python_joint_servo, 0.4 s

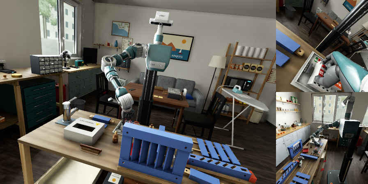R joints 66 36 -101 71 106 -86 -136, 442 -183 67, 1 -1 -100, -98 20 -1, 25, tips 15 19 124, 15 73 125, 6 45 63, -10 43 56, -22 42 51. Torso joints 898. Base. Camera 1271 -149 546, -96 3 -29, -1 99 14
arm.servo_j([1.147, 0.621, -1.762, 1.232, 1.841, -1.495, -2.380])
arm.gripper.move(0.025)
arm.move_thumb(0.015, 0.019, 0.124)
arm.move_index(0.015, 0.073, 0.125)
arm.move_middle(0.006, 0.045, 0.063)
arm.move_ring(-0.010, 0.043, 0.056)
arm.move_little(-0.022, 0.042, 0.051)
torso.move(0.898)
base.move(0.000, 0.000, 0.000)

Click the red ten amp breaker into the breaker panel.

arm.servo_j([1.112, 0.590, -1.762, 1.162, 1.833, -1.481, -2.421])
arm.gripper.move(0.010)
arm.move_thumb(0.016, 0.036, 0.121)
arm.move_index(0.017, 0.056, 0.122)
arm.move_little(-0.021, 0.041, 0.051)
torso.move(0.897)
